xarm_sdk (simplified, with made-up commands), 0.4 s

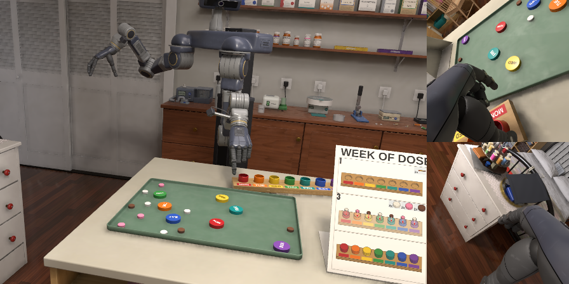R 420 -370 1101, 0 0 -100, 97 -26 0, 96, tips 15 -12 123, 21 106 124, 4 106 125, -13 107 122, -28 104 102. L 256 472 879, 0 0 -100, -54 -84 0, 50, tips 15 -3 124, 15 -92 126, 6 -44 74, -10 -40 66, -21 -39 59. Base. Camera 1013 1368 1290, -57 -77 -27, -81 58 7
right.set_servo_cartesian([419.8, -370.1, 1100.6, 180.0, 0.0, 75.0])
right.set_gripper_position(850)
right.move_thumb(15.0, -12.1, 123.1)
right.move_index(21.1, 105.7, 124.2)
right.move_middle(4.0, 106.4, 125.3)
right.move_ring(-12.5, 106.7, 121.6)
right.move_little(-28.1, 104.4, 102.2)
left.set_servo_cartesian([256.1, 471.5, 879.3, 179.9, 0.1, -32.7])
left.set_gripper_position(441)
left.move_thumb(15.3, -2.7, 123.6)
left.move_index(15.1, -91.5, 125.6)
left.move_middle(6.2, -43.5, 74.5)
left.move_ring(-9.7, -40.3, 66.2)
left.move_little(-21.1, -38.6, 59.2)
base.move(0.0, 0.0, 0.0)

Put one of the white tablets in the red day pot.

right.move_thumb(14.9, -12.0, 123.1)
right.move_index(21.1, 105.6, 124.3)
right.move_ring(-12.6, 106.7, 121.6)
left.set_servo_cartesian([347.3, 447.7, 872.9, 179.9, -0.1, -36.5])
left.set_gripper_position(224)
left.move_thumb(16.3, -20.7, 106.2)
left.move_index(15.9, -75.2, 107.0)
left.move_middle(6.3, -43.5, 74.3)
left.move_ring(-9.7, -39.9, 66.1)
left.move_little(-20.6, -38.8, 58.5)
